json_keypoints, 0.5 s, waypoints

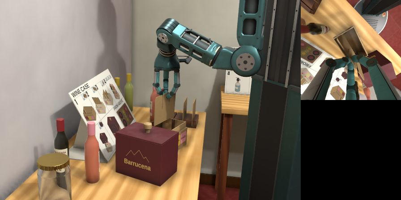R 207 -242 210, 0 0 -100, 43 90 0, 0, tips 0 -6 152, 9 5 152, -6 3 151. Base. Camera 760 811 537, -41 -87 -28, -91 42 2
{"arm": {"points": [207.5, -241.8, 330.1, 202.8, -251.1, 210.2, 211.5, -233.1, 210.1], "thumb": [0.0, -5.9, 151.8], "index": [8.8, 5.1, 152.3], "middle": [-6.0, 3.4, 151.4]}, "base": [0.0, 0.0, 0.000]}

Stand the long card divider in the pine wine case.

{"arm": {"points": [212.4, -245.5, 235.6, 201.0, -262.3, 115.6, 218.8, -225.4, 115.7], "thumb": [0.0, 14.8, 138.5], "index": [-17.6, -10.2, 132.1], "middle": [18.0, -10.5, 132.5]}}
